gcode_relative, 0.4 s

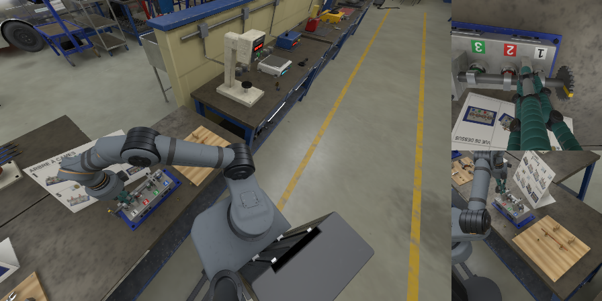R 421 395 151, 1 1 -100, -94 34 0, 12. Base. Camera 1 130 848, 49 -30 -81, -52 -85 0

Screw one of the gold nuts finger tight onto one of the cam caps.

G91 G1 X-0.4 Y0.2 Z-0.6 A0.2 B0.0 C1.6 S22.0
